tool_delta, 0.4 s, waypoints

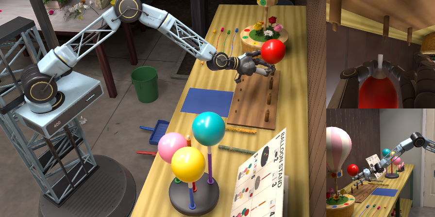R 405 932 1297, 92 34 18, -19 0 98, 6, tips 0 -18 175, 30 98 175, 0 12 177, -30 98 175. Base. Camera 1890, -8 66 75, 99 12 0

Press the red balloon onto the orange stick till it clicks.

R467423378498500499494t500526487i500500500m500459474r500500500 B500500500
